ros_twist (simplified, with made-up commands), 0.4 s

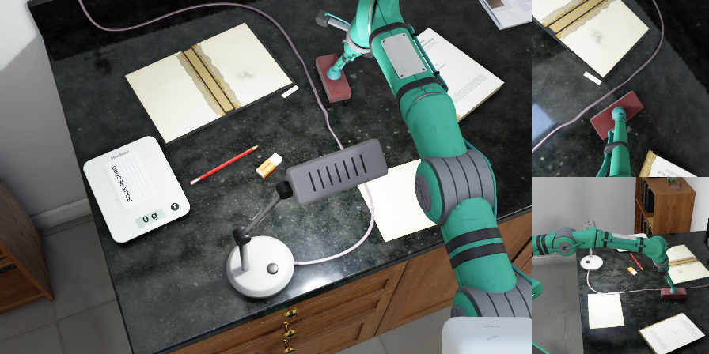R 759 539 27, 24 32 -92, 93 21 32, 0. Camera -166 284 1157, 46 22 -86, 40 -92 -2

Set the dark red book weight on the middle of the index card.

twist: {linear: {x: -0.001, y: -0.001, z: 0.015}, angular: {x: 0.00, y: 0.00, z: 0.00}}
gripper: {position: 0.000}
